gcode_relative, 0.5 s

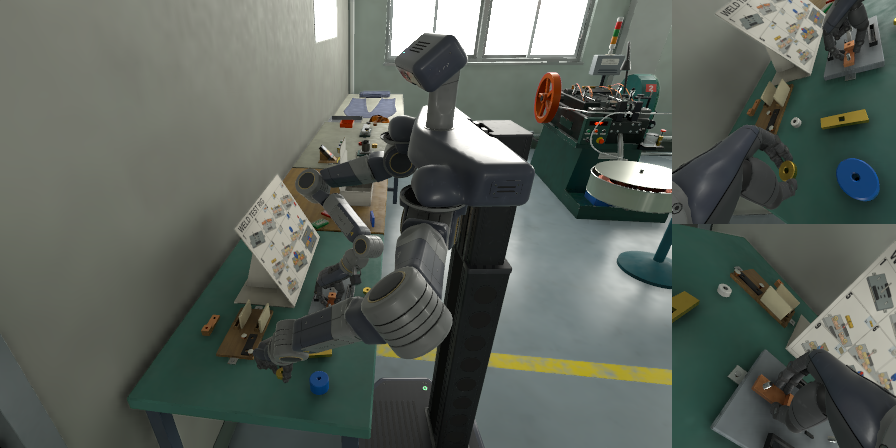R 301 -49 32, 0 -9 -100, 99 -11 1, 17, tips 16 29 124, 24 61 126, 6 60 125, -10 43 56, -22 42 51. L 408 253 64, 0 0 -100, -57 82 0, 20, tips 15 -29 124, 24 -64 125, 6 -63 125, -10 -44 55, -22 -42 51. Base. Camera 257 882 805, 2 -88 -47, -100 -1 -2

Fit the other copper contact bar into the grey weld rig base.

T1 G91 G1 X-0.3 Y-0.6 Z-0.8 A0.0 B0.0 C0.0 S23.0
T1 M100 (thumb) -1.8 -25.8 7.3
T1 M100 (index) 1.9 15.7 4.0
T1 M100 (middle) 0.6 12.6 4.7
T2 G91 G1 X0.0 Y0.0 Z0.0 A0.0 B0.0 C0.0 S5.6
